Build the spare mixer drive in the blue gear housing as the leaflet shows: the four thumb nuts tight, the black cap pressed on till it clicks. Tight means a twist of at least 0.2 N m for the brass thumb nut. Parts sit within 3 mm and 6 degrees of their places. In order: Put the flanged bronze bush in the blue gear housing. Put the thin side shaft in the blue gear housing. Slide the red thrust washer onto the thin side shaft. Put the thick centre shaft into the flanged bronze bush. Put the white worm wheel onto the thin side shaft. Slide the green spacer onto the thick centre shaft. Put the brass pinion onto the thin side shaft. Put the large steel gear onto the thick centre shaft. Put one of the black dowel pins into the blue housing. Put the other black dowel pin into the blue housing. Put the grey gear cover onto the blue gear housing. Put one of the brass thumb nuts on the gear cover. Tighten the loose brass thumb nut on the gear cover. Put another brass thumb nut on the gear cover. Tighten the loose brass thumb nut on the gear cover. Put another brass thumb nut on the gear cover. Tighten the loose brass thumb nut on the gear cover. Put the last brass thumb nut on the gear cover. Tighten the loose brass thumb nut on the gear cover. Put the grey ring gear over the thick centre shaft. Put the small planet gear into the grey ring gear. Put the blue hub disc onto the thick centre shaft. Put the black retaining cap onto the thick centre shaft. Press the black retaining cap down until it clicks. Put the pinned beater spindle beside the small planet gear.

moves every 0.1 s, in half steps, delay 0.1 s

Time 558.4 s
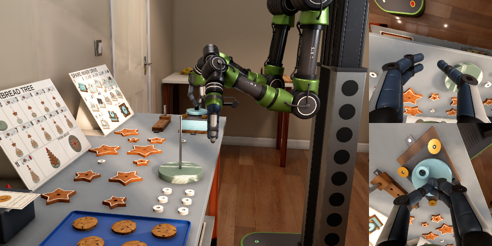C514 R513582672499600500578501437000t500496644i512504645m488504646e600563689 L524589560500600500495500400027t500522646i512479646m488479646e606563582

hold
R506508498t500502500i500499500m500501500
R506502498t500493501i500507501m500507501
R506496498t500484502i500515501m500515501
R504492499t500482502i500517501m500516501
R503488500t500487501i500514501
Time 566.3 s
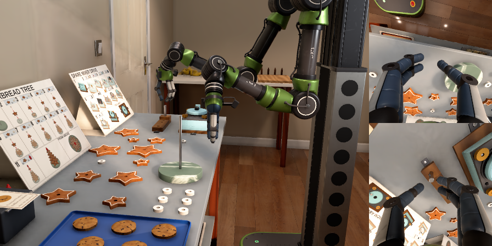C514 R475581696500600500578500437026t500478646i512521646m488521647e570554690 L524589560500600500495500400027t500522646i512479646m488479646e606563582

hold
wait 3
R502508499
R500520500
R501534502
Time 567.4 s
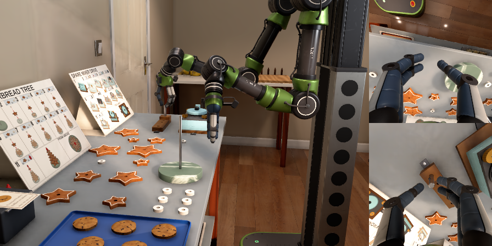C514 R475588696500600500578500437026t500478646i512521646m488521647e572555690 L524589560500600500495500400027t500522646i512479646m488479646e606563582

R501512502
hold
hold
hold
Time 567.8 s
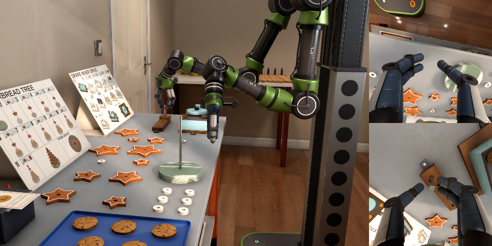C514 R474590696500600500578500437026t500478646i512521646m488521647e572555690 L524589560500600500495500400027t500522646i512479646m488479646e606563582

hold
Rt500506500i500495500m500494500
hold
Rt500506500i500495500m500494500
Rt500506500i500495500m500494500
Rt500506500i500495500m500494500
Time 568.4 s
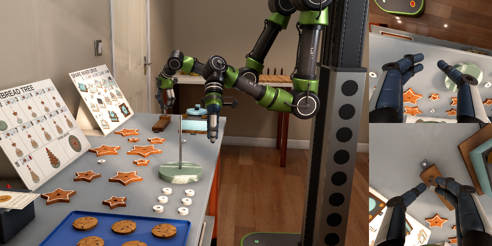C514 R474590696500600500578500437015t500484646i512517647m488516647e572555690 L524589560500600500495500400027t500522646i512479646m488479646e606563582

Rt500506500i500495500m500494500
Rt500506500i500495500m500494500
Rt500506500i500495500m500493499
Rt500502499i500499500m500497499
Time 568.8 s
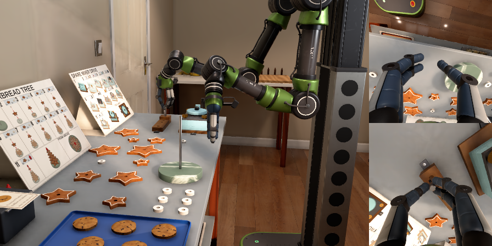C514 R474590696500600500578500437004t500490646i512512647m488510648e572555690 L524589560500600500495500400027t500522646i512479646m488479646e606563582

Rt500505497i500497498m500496497
Rt500507496i500495497m500495497
hold
R503496500t500507497i500494498m500494498
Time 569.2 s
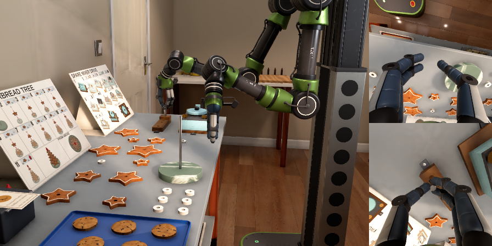C514 R474590696500600500578500437001t500492645i512511647m488508646e572555690 L524589560500600500495500400027t500522646i512479646m488479646e606563582

hold
R503492500
R502488499
R502480499
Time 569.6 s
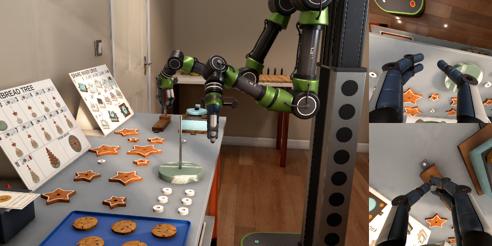C514 R475590696500600500578500437000t500492645i512511646m488507646e572555690 L524589560500600500495500400027t500522646i512479646m488479646e606563582

R502474499
R503468500
R501462502
R501460502
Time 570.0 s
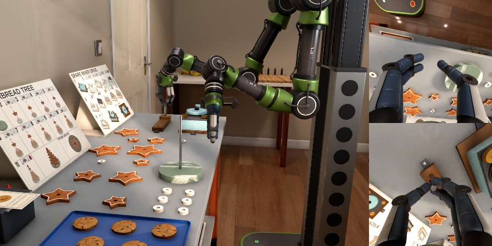C514 R475587696500600500578500437000t500492645i512511647m488506646e571555690 L524589560500600500495500400027t500522646i512479646m488479646e606563582

R503462500
R503468500
R503476500
R502484499
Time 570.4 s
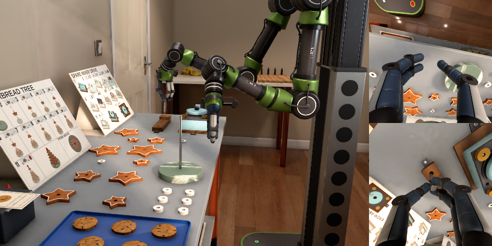C514 R475581696500600500578500437000t500492645i512511647m488506646e570554690 L524589560500600500495500400027t500522646i512479646m488479646e606563582

hold
hold
R501496502
hold
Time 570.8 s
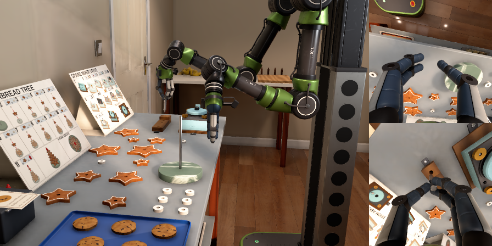C514 R474579696500600500578500437000t500492645i512511647m488505646e569554690 L524589560500600500495500400027t500522646i512479646m488479646e606563582

hold
R504486499
R509472498
R522454492499500498500
R538440486500502497500
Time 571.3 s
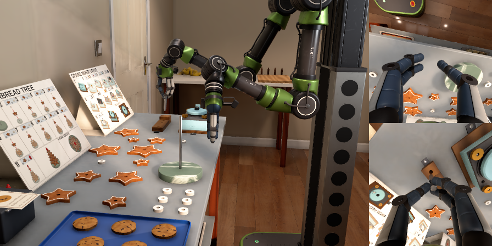C514 R475577696500600500578500437000t500492645i512511647m488505646e569553690 L524589560500600500495500400027t500522646i512479646m488479646e606563582

R565432475499502496500
R590432464498502494500
R614440454498502494500
R627452448496504493500
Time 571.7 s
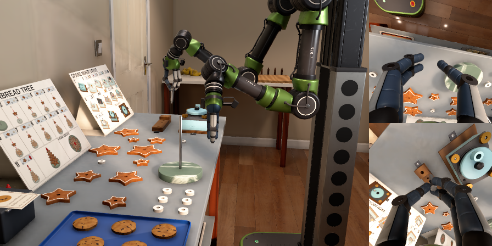C514 R485566692502600499577498436000t500493645i512511647m488505646e571554689 L524589560500600500495500400027t500522646i512479646m488479646e606563582

R630466448496504493500
R622480451
R602496459498502494500
R579508468
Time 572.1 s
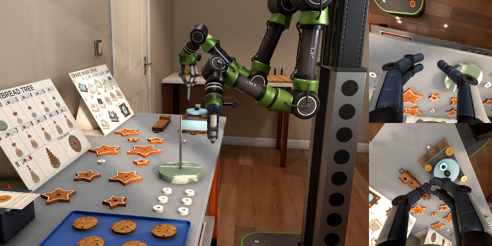C514 R505561684504600498576495435000t500493645i512511647m488505646e581558687 L524589560500600500495500400027t500522646i512479646m488479646e606563582

R549518481
R526522490
R511520498
R504514499499500498500
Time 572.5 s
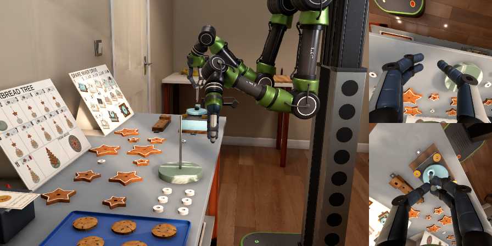C514 R513563680506600497575494435000t500493645i512511647m488505646e588560687 L524589560500600500495500400027t500522646i512479646m488479646e606563582

R503506500
hold
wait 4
R501502502
R501504502500502500500
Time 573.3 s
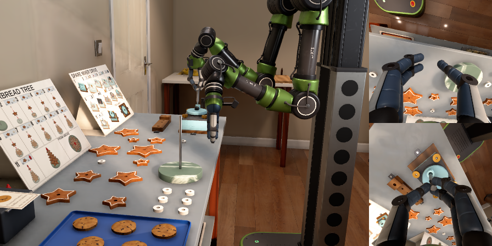C514 R513565680506600497575493435000t500493645i512511647m488505646e589561687 L524589560500600500495500400027t500522646i512479646m488479646e606563582

R503506500
R503506500
R503506500
R503506500
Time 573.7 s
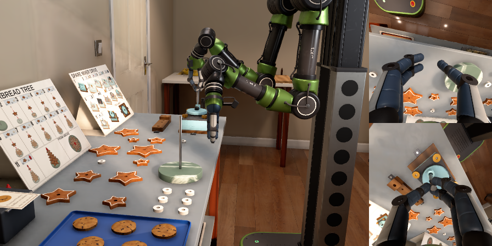C514 R513566680506600496575493434000t500493645i512511647m488505646e590561687 L524589560500600500495500400027t500522646i512479646m488479646e606563582

hold
R501502502
hold
hold
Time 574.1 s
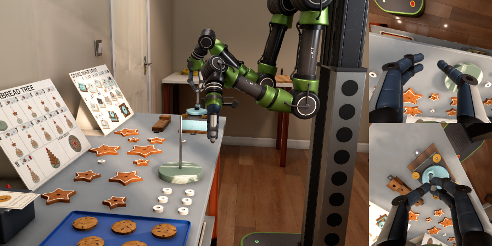C514 R513567680506600497575493434000t500493645i512511647m488505646e590561688 L524589560500600500495500400027t500522646i512479646m488479646e606563582

hold
R503504500
R503510500
R503518500
R503524500
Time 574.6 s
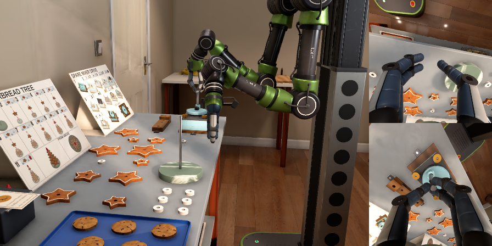C514 R513568680506600497575493434000t500493645i512511647m488505646e591561688 L524589560500600500495500400027t500522646i512479646m488479646e606563582

R503528500
R503530500
R503528500
R503524500
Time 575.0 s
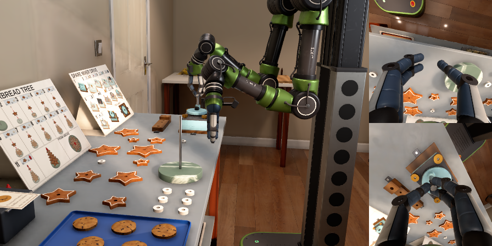C514 R513573680507600497575493434000t500493645i512511647m488505646e593562688 L524589560500600500495500400027t500522646i512479646m488479646e606563582

R501518502500500500500
R501512502
hold
R503502500
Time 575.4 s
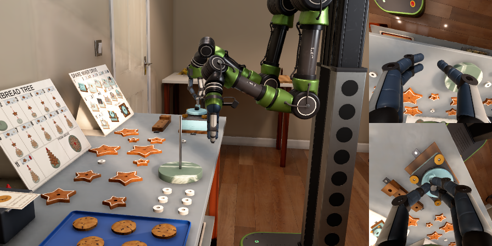C514 R513576680507600497575493434000t500493645i512511647m488505646e595562689 L524589560500600500495500400027t500522646i512479646m488479646e606563582

hold
hold
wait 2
Rt500503498i500496498m500500499
Rt500496499i500501499m500505500
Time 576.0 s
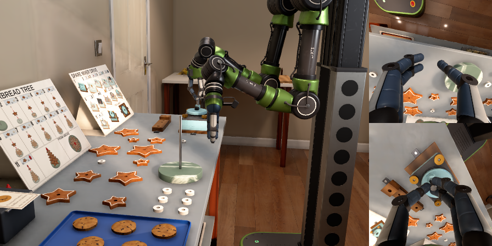C514 R513576680507600497575493434000t500493645i512511647m488505646e596562689 L524589560500600500495500400027t500522646i512479646m488479646e606563582

Rt500491501i500505500m500510501
Rt500490501i500505500m500511501
Rt500493501i500504500m500511501
Rt500497500i500503500m500509501
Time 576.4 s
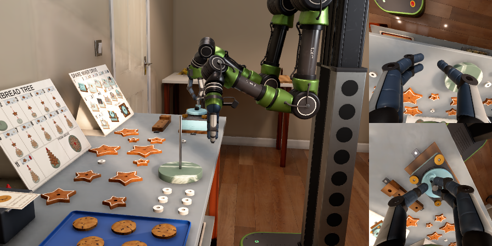C514 R513576680507600497575493434008t500487645i512514647m488510646e596562689 L524589560500600500495500400027t500522646i512479646m488479646e606563582

Ri500501500m500502501
Rm500499500
R500496500i500499500
R500492500
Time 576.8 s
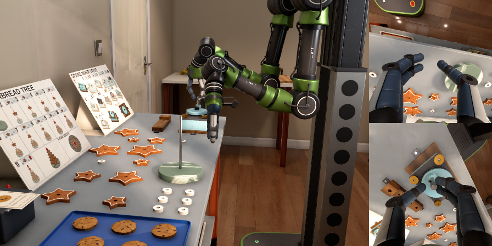C514 R513576680507600497575493434018t500482645i512517647m488518647e596562689 L524589560500600500495500400027t500522646i512479646m488479646e606563582

R503484500m500499500
R503476500
R503470500
R503468500
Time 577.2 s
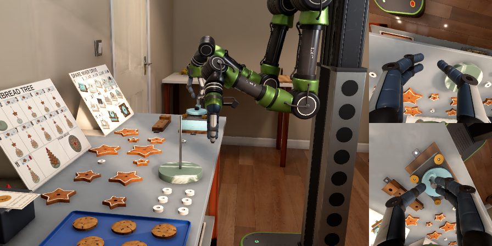C514 R513574680507600497575493434017t500482645i512517647m488517647e595562689 L524589560500600500495500400027t500522646i512479646m488479646e606563582

R501474502
R501482502
hold
R503494500
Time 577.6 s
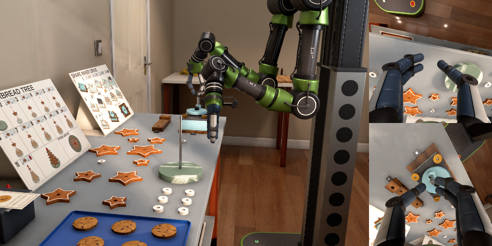C514 R513570680507600497575493434017t500482645i512517647m488517647e592561688 L524589560500600500495500400027t500522646i512479646m488479646e606563582

hold
hold
hold
R504502499502500506500
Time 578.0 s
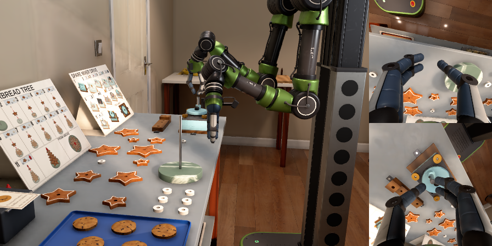C514 R513569680507600497575493434017t500482645i512517647m488517647e592561688 L524589560500600500495500400027t500522646i512479646m488479646e606563582

R509506498506500510500
R510514496506500513500
R509522498
R504524499502500506500
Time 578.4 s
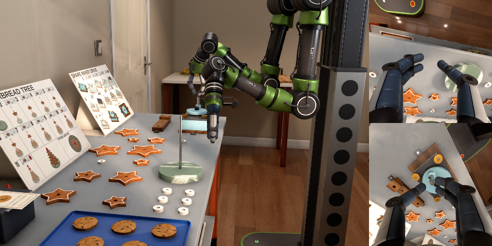C514 R514571680502600499575498434017t500482645i512517647m488517647e595562688 L524589560500600500495500400027t500522646i512479646m488479646e606563582

R503524500
R503520500
R503514500
R503508500
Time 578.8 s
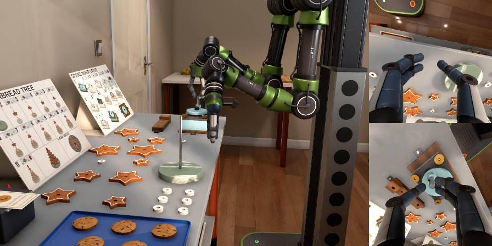C514 R514575680500600500575500434017t500482645i512517647m488517647e599562689 L524589560500600500495500400027t500522646i512479646m488479646e606563582

R503504500
hold
hold
hold
Rt500504500i500496500m500496500
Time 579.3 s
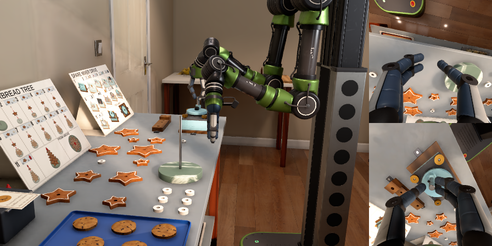C514 R514576680500600500575500434017t500482645i512517647m488517647e599563689 L524589560500600500495500400027t500522646i512479646m488479646e606563582

Rt500505500i500495500m500495500
Rt500505500i500495500m500495500
Rt500505500i500495500m500495500
Rt500505500i500495500m500495500
Rt500505500i500495500m500495500
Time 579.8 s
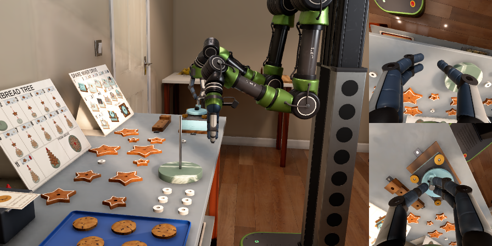C514 R514576680500600500575500434006t500488645i512511647m488511647e599563689 L524589560500600500495500400027t500522646i512479646m488479646e606563582

Rt500501500i500499500m500499500
Rt500503498i500498498m500497498
hold
hold
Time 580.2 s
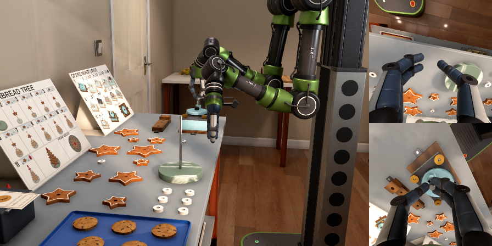C514 R514576680500600500575500434003t500490646i512510647m488510647e599563689 L524589560500600500495500400027t500522646i512479646m488479646e606563582

hold
R501498502500506500500
R501498502500512500500
R501498502500522500500
R503498500500528500500
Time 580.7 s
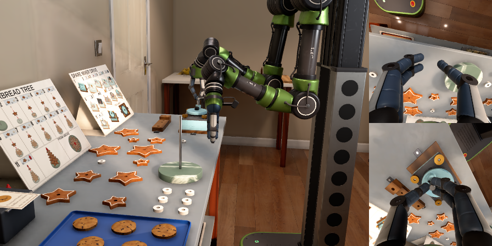C514 R514576680500600500573500432002t500490645i512510646m488509646e599563689 L524589560500600500495500400027t500522646i512479646m488479646e606563582

R503498500500530500500
R503498500500526500500
hold
R503500500500510500500
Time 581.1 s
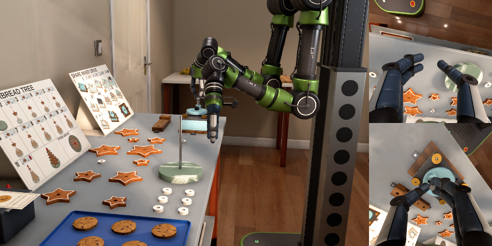C514 R514576680500600500562500422002t500490645i512510646m488509646e597562688 L524589560500600500495500400027t500522646i512479646m488479646e606563582

hold
hold
hold
hold
